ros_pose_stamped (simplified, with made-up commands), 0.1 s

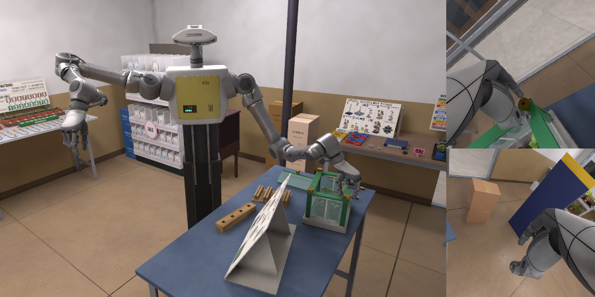R 520 -453 440, 0 0 -100, 98 -21 0, 21, tips 14 24 134, 17 77 136, 7 47 80, -11 43 71. L 554 607 189, 0 1 -100, -61 -79 0, 17, tips 15 -27 134, 17 -74 136, 6 -46 80, -10 -44 71. Base. Camera 1614 0 851, -93 7 -37, 9 100 -2
right_pose: {position: {x: 0.5204, y: -0.4531, z: 0.4405}, orientation: {x: 0.778, y: 0.628, z: 0.001, w: 0.002}}
right_gripper: {position: 0.0213}
right_thumb: {thumb_x: 0.0143, thumb_y: 0.0244, thumb_z: 0.1341}
right_index: {index_x: 0.0168, index_y: 0.0770, index_z: 0.1355}
right_middle: {middle_x: 0.0069, middle_y: 0.0468, middle_z: 0.0803}
right_ring: {ring_x: -0.0107, ring_y: 0.0434, ring_z: 0.0714}
left_pose: {position: {x: 0.5538, y: 0.6071, z: 0.1886}, orientation: {x: -0.947, y: 0.321, z: 0.003, w: 0.002}}
left_gripper: {position: 0.0172}
left_thumb: {thumb_x: 0.0147, thumb_y: -0.0269, thumb_z: 0.1344}
left_index: {index_x: 0.0166, index_y: -0.0743, index_z: 0.1355}
left_middle: {middle_x: 0.0063, middle_y: -0.0465, middle_z: 0.0799}
left_ring: {ring_x: -0.0104, ring_y: -0.0438, ring_z: 0.0711}
base: {forward: 0.0000, left: 0.0000, turn_left: 0.000}

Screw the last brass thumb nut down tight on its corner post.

right_pose: {position: {x: 0.5212, y: -0.4537, z: 0.4399}, orientation: {x: 0.778, y: 0.628, z: 0.001, w: 0.001}}
right_gripper: {position: 0.0211}
right_thumb: {thumb_x: 0.0139, thumb_y: 0.0241, thumb_z: 0.1341}
right_index: {index_x: 0.0164, index_y: 0.0773, index_z: 0.1355}
right_middle: {middle_x: 0.0067, middle_y: 0.0469, middle_z: 0.0801}
left_pose: {position: {x: 0.5537, y: 0.6073, z: 0.1859}, orientation: {x: -0.945, y: 0.326, z: 0.004, w: 0.002}}
left_gripper: {position: 0.0115}
left_thumb: {thumb_x: 0.0157, thumb_y: -0.0329, thumb_z: 0.1344}
left_index: {index_x: 0.0166, index_y: -0.0693, index_z: 0.1355}
left_middle: {middle_x: 0.0062, middle_y: -0.0467, middle_z: 0.0803}
left_ring: {ring_x: -0.0105, ring_y: -0.0441, ring_z: 0.0704}
base: {forward: 0.0001, left: -0.0001, turn_left: 0.000}
